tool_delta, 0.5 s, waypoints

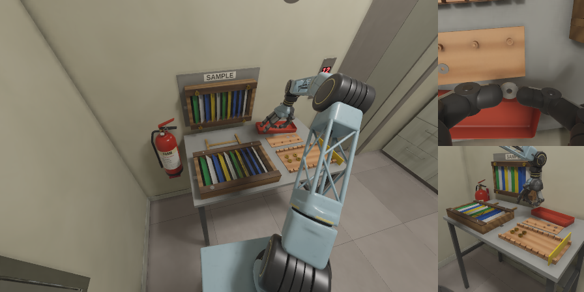R 397 675 866, -10 100 -1, -99 -10 -13, 14, tips 0 -21 158, 30 101 174, 0 16 160, -30 101 174. Base. Camera 796, 0 70 71, 100 0 0

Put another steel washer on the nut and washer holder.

R486430541503500497486t500504498i500500500m500495498r500500499 B500500500
